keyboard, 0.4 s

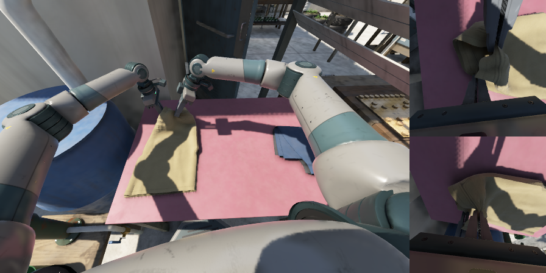R -139 474 514, -47 88 -5, 11 0 -99, 5. L -221 532 551, 21 98 2, 11 0 -99, 5. Base. Head -12 52. Camera 576, 0 79 61, 100 0 0

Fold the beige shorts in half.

R> d3 r16 s14 i1 x5 L> d3 r43 s26 i1 l1 x5
